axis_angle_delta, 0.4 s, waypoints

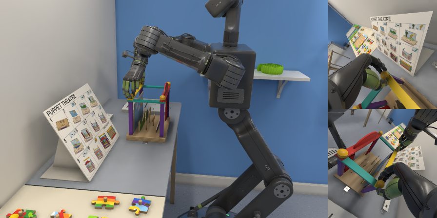R 457 -256 1027, -1 0 -100, -13 99 0, 21, tips 15 28 124, 24 64 125, 6 64 125, -10 40 66, -21 39 60. L 459 15 1027, 1 0 -100, -34 -94 0, 21, tips 14 -27 125, 24 -64 126, 6 -62 126, -10 -40 66, -21 -39 60. Base. Camera 166 1315 1413, 10 -94 -32, -99 -11 2

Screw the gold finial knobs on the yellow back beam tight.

right position: -0.1 0.0 -0.1; rotation: 0.22 0.35 -0.91 0.1; gripper: 0.4; thumb: 0.1 2.0 -0.6; index: -0.1 -0.9 -0.3; middle: 0.0 -1.1 -0.5; ring: 0.0 0.0 -0.5; little: 0.1 0.0 -0.3
left position: 0.0 -0.1 0.0; rotation: -0.28 0.09 -0.95 0.1; gripper: 0.2; thumb: 0.4 -3.0 -1.1; index: -0.2 1.3 -0.5; middle: 0.0 1.1 -0.6; ring: 0.0 0.0 -0.5; little: 0.0 0.0 -0.3
base: 0.0 0.0 0.0
